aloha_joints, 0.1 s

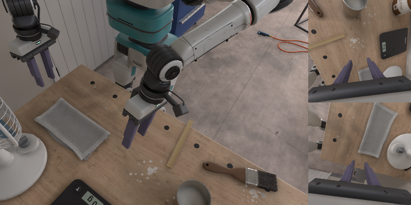R joints 98 14 -96 79 -86 85 -35, 526 -37 102, 9 0 -100, 98 15 9, 38. L joints -45 124 33 97 -67 54 -69, 526 352 107, 26 -13 -96, 96 -5 27, 58. Torso joints 384. Camera 769 559 665, -53 -33 -78, -57 82 5
[-0.789, 2.170, 0.575, 1.695, -1.175, 0.944, -1.199, 0.45, 1.709, 0.250, -1.670, 1.373, -1.505, 1.492, -0.605, 0.30, 0.384]

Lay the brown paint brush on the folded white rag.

[-0.679, 2.053, 0.500, 1.710, -1.232, 1.039, -1.206, 0.51, 1.725, 0.343, -1.658, 1.508, -1.465, 1.525, -0.556, 0.30, 0.383]
